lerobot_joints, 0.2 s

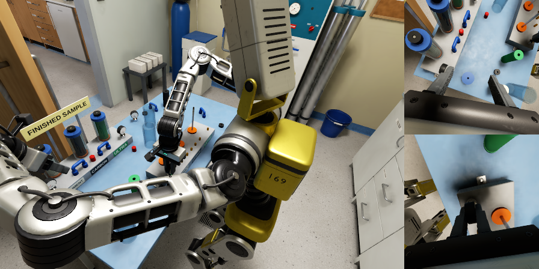R joints 108 -6 -112 105 -77 63 13, 289 82 84, 0 0 -100, 100 2 0, 17. L joints 119 58 -122 71 -47 80 -73, 511 341 224, 8 -46 -88, -98 -17 0, 72. Torso joints 439. Base. Camera -17 498 717, 31 -69 -66, -88 -47 8
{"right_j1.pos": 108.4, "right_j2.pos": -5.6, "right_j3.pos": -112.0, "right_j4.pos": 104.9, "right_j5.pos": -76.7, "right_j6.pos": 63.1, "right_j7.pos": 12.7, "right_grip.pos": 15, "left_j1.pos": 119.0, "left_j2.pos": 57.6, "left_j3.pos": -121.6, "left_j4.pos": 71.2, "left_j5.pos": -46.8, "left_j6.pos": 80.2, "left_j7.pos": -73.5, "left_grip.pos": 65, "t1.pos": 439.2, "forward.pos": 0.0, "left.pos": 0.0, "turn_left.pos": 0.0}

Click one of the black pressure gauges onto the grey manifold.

{"right_j1.pos": 107.3, "right_j2.pos": -6.1, "right_j3.pos": -113.1, "right_j4.pos": 104.3, "right_j5.pos": -77.7, "right_j6.pos": 62.3, "right_j7.pos": 12.8, "right_grip.pos": 0, "left_j1.pos": 118.8, "left_j2.pos": 57.4, "left_j3.pos": -121.5, "left_j4.pos": 70.6, "left_j5.pos": -46.7, "left_j6.pos": 80.3, "left_j7.pos": -73.7, "left_grip.pos": 65, "t1.pos": 438.9, "forward.pos": -0.1, "left.pos": 0.0, "turn_left.pos": 0.0}
